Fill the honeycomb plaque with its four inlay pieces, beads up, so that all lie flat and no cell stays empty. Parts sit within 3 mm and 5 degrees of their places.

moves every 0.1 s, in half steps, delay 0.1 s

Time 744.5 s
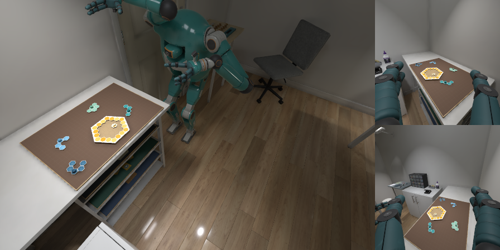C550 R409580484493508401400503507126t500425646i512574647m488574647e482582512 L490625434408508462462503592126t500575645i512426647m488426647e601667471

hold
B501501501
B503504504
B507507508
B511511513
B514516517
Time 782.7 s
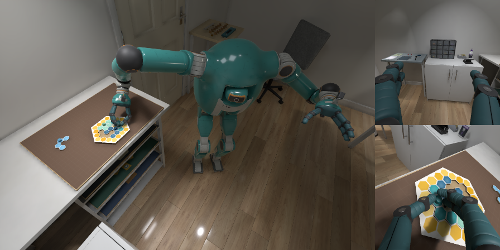C550 R426677397496562422411463475007t500488644i512508646m488518647e455588397 L639625354452508412412503548126t500575645i512426647m488426647e702667453

R500490500t500488502
R500484500t500490502m500499500
R500480500
R500478498t500502500i500501500
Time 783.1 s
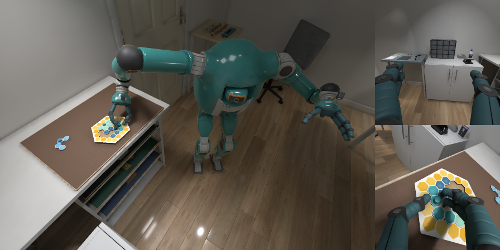C550 R426675397496562422411463475025t500476646i512517646m488519647e456587395 L639625354452508412412503548126t500575645i512426647m488426647e702667453

R500478498t500505499
R500486500
R500492500
Rt500501500
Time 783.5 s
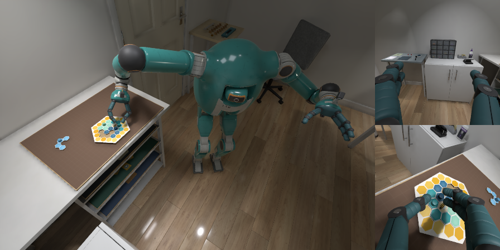C550 R426671397496563422411463475022t500480645i512518646m488519647e458586394 L639625354452508412412503548126t500575645i512426647m488426647e702667453

hold
hold
R494494499500502502500t500501500i500499500m500498500
R487486495498506500500t500504499i500496499m500495499
R468486488499516498500t500501500i500499500m500498500
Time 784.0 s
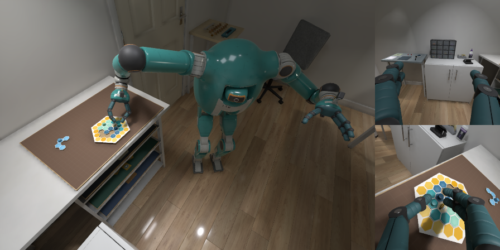C550 R425670397495562422410463476020t500481645i512518646m488518647e459586393 L639625354452508412412503548126t500575645i512426647m488426647e702667453

R448492479500528498500t500505499i500496499m500496499
R428496468500538498500t500500501i500500501m500501500
R413498462499544498500
R405498460497548497500
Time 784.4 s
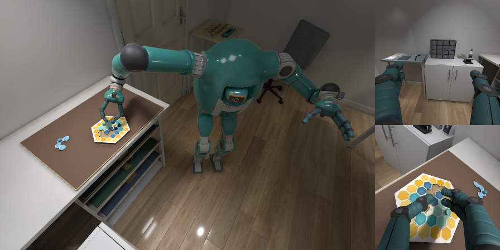C550 R412669391479562425407464496015t500484645i512515646m488515646e462584391 L639625354452508412412503548126t500575645i512426647m488426647e702667453

R401498459497550497500t500499500
R401498459499552498500
R401500457499552498500
R401500457497552497500e512504486
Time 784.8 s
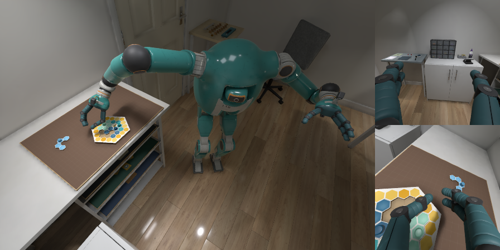C550 R390668383455562436411467531017t500482646i512516647m488516646e465584388 L639625354452508412412503548126t500575645i512426647m488426647e702667453

R403500459496550499500e504506493
R409502461498548500500e495516495
R418506465499542498500
R437512472498534500500
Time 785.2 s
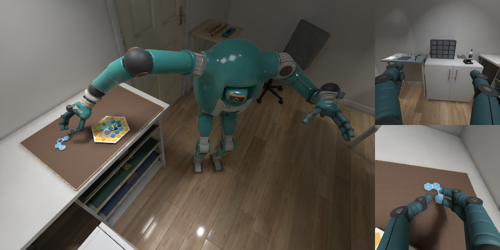C550 R372669375438562451424469557017t500482646i512516647m488516646e464586387 L639625354452508412412503548126t500575645i512426647m488426647e702667453

R455516483500524500500
R477518492500512500500
R492518498
hold
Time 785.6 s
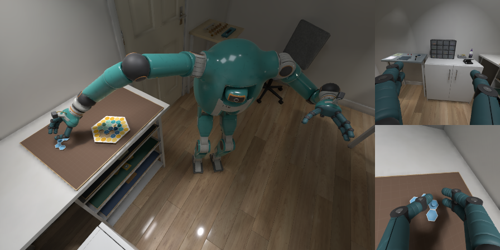C550 R362672371431562463436470571017t500482646i512516647m488516646e462591387 L639625354452508412412503548126t500575645i512426647m488426647e702667453

R500504500
hold
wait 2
R500508498502500500500
R500516498
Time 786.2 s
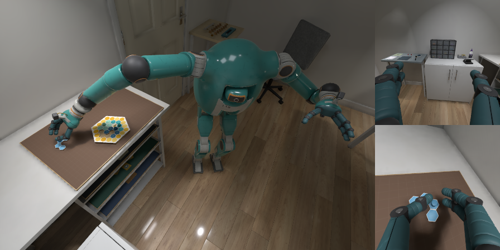C550 R362673371431562463436470571017t500482646i512516647m488516646e462592387 L639625354452508412412503548126t500575645i512426647m488426647e701667453

R500522498502500500500
R500522498
R500520500
R500516500
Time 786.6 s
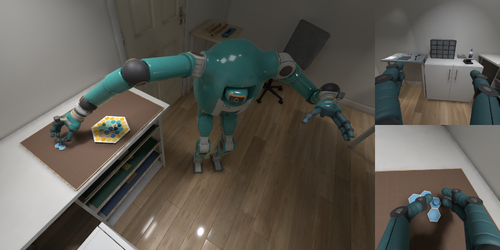C550 R362678371430562464436469570017t500482646i512516647m488516646e461596385 L639625354452508412412503548126t500575645i512426647m488426647e701667453

R500510500
Rt500504500i500495500m500496500
R500504500t500505500i500494499m500495500
Ri500494499m500495500
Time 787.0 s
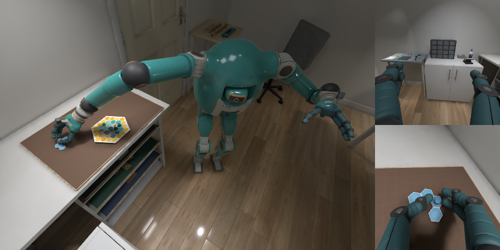C550 R362679371430562464436469570013t500484645i512514647m488515647e461597385 L639625354452508412412503548126t500575645i512426647m488426647e702667453

Rt500505500i500494500m500500499
R500502500t500499500m500501500
Rt500499500i500495500
Rt500502499i500499499m500497499
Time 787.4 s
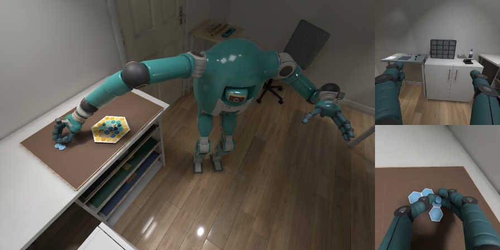C550 R362680371430562464436469570007t500488645i512508647m488515647e461597385 L639625354452508412412503548126t500575645i512426647m488426647e701667453

Rt500506498i500497498m500494498
Rt500509496i500496497m500492497
Rt500508497
Rt500503499i500501500m500495498
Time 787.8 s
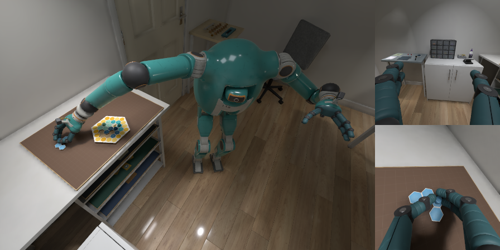C550 R362680371430562464436469570002t500490644i512504644m488514647e461597385 L639625354452508412412503548126t500575645i512426647m488426647e701667453

Rt500501500m500495499
Rt500502500
hold
Rt500503499
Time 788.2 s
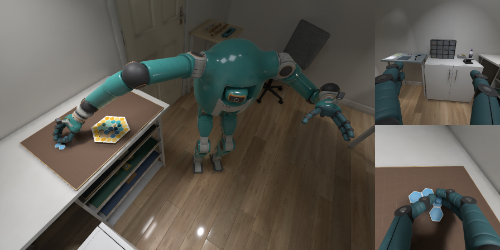C550 R362680371430562464436469570003t500489645i512505645m488514647e461597385 L639625354452508412412503548126t500575645i512426647m488426647e701667453

R500498500
R500488500
R502476500
R510458502500492500500e507458512
